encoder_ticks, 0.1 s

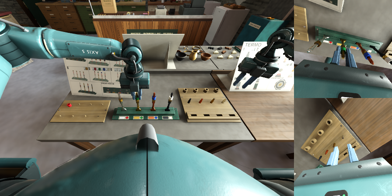R joints 87 69 -82 81 -92 95 -138, 476 -468 160, 0 0 -100, -50 -86 0, 28. L joints 103 23 -103 106 -81 80 -100, 407 47 145, 0 0 -100, 0 -100 0, 17. Torso joints 369. Base. Head 0 50. Camera 106 0 492, 64 0 -77, 0 -100 0
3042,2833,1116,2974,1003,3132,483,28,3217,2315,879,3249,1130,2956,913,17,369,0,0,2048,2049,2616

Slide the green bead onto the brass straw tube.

3042,2833,1116,2973,1003,3132,483,28,3215,2319,879,3252,1128,2952,912,30,369,0,0,2048,2049,2616
